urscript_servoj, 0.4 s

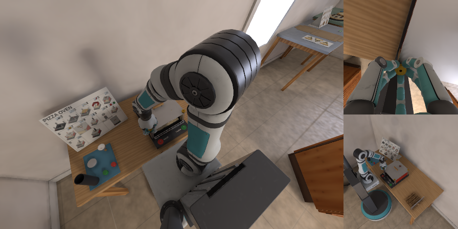R joints -16 -1 143 0 37 141, 360 89 180, 0 1 -100, -58 -81 -1, 21, tips 0 -18 146, 18 -6 145, 11 15 146, -11 16 146, -18 -6 145. Torso joints 710. Base. Camera 1 150 844, 48 -30 -83, -53 -85 0
servoj([-0.2803, -0.0089, 2.5042, 0.0083, 0.6403, 2.4672])
rq_move(221)
set_thumb([0.000, -0.018, 0.146])
set_index([0.018, -0.006, 0.145])
set_middle([0.011, 0.015, 0.146])
set_ring([-0.011, 0.016, 0.146])
set_little([-0.018, -0.006, 0.145])
set_torso([0.710])
set_base([0.000, 0.000, 0.0000])

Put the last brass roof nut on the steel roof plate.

servoj([-0.2838, -0.0099, 2.5027, 0.0027, 0.6443, 2.9251])
rq_move(216)
set_thumb([0.000, -0.021, 0.146])
set_index([0.020, -0.006, 0.145])
set_middle([0.011, 0.016, 0.146])
set_ring([-0.011, 0.017, 0.146])
set_little([-0.019, -0.006, 0.145])
